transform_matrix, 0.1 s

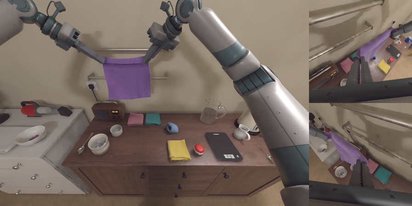R 688 45 679, 42 58 -70, 57 -77 -29, 3. L 687 267 679, 42 -58 -69, -57 -77 30, 5. Base. Head 0 35. Camera 145 2 801, 82 0 -58, 0 -100 0
right matrix: 0.704 0.571 0.421 0.688 0.274 -0.766 0.581 0.045 0.655 -0.294 -0.696 0.679; gripper: 0.003
left matrix: 0.704 -0.571 0.422 0.687 -0.272 -0.766 -0.582 0.267 0.656 0.295 -0.695 0.679; gripper: 0.005
base: 0.000 0.000 0.000
head: 0.000 0.610

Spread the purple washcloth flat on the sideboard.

right matrix: 0.727 0.560 0.396 0.696 0.274 -0.767 0.581 0.031 0.629 -0.313 -0.711 0.645; gripper: 0.004
left matrix: 0.727 -0.560 0.397 0.695 -0.271 -0.766 -0.583 0.253 0.631 0.316 -0.709 0.645; gripper: 0.002
head: -0.002 0.610
